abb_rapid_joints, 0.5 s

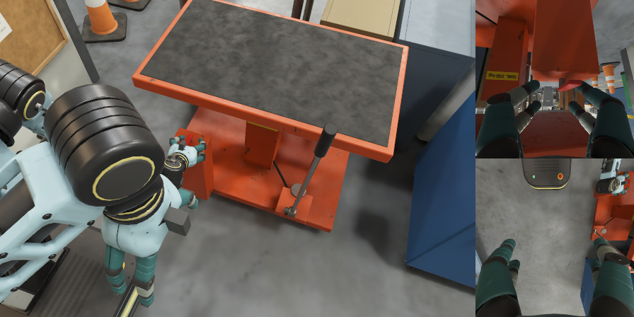R joints 121 -15 -80 33 -74 115 144, 469 69 1030, 0 0 -100, 0 100 0, 112, tips 19 -66 131, 19 66 131, -19 66 131, -19 -66 131. L joints -21 17 4 105 -37 -95 10, 273 502 540, -14 81 -57, -98 -17 0, 50, tips 18 37 132, 19 -30 131, -19 -30 131, -19 30 131. Torso joints 490. Camera 602 -30 1460, -16 50 -85, 94 34 3
T_ROB_R: MoveAbsJ [121.0,-15.3,-80.0,32.6,-73.7,115.2,144.3], vmax, fine, tool0;
T_ROB_R: g_MoveTo 111.7;
T_ROB_R: Set_thumb [18.6,-65.8,131.2];
T_ROB_R: Set_index [18.6,65.7,131.2];
T_ROB_R: Set_middle [-18.6,65.7,131.2];
T_ROB_R: Set_ring [-18.6,-65.7,131.2];
T_ROB_L: MoveAbsJ [-20.7,16.6,4.3,104.7,-37.1,-95.3,10.2], vmax, fine, tool0;
T_ROB_L: g_MoveTo 50.0;
T_ROB_L: Set_thumb [18.3,36.5,131.6];
T_ROB_L: Set_index [18.6,-29.7,131.0];
T_ROB_L: Set_middle [-18.6,-29.8,131.3];
T_ROB_L: Set_ring [-18.6,29.9,130.8];
Set_torso [489.5];

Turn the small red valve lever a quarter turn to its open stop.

T_ROB_R: MoveAbsJ [121.0,-15.8,-80.1,31.8,-73.8,115.3,143.9], vmax, fine, tool0;
T_ROB_L: MoveAbsJ [-11.5,17.8,4.0,96.2,-36.1,-93.8,8.3], vmax, fine, tool0;
T_ROB_L: g_MoveTo 34.0;
T_ROB_L: Set_thumb [18.5,23.9,130.4];
T_ROB_L: Set_index [18.6,-29.9,131.0];
T_ROB_L: Set_middle [-18.6,-30.0,131.3];
T_ROB_L: Set_ring [-18.6,29.7,130.8];
